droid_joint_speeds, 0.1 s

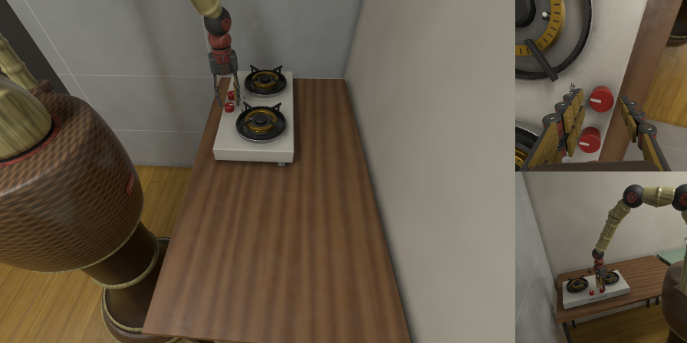R joints -45 35 40 76 0 29 126, 456 421 918, 0 0 -100, -99 -15 0, 50. Torso joints 407. Base. Camera 531 -429 1501, 2 64 -77, 100 -6 -3

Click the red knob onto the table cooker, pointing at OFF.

[0.00, -0.37, -0.10, 0.20, 0.00, 0.26, 0.00, 0.32, 0.000, 0.000, 0.000, 0.00]
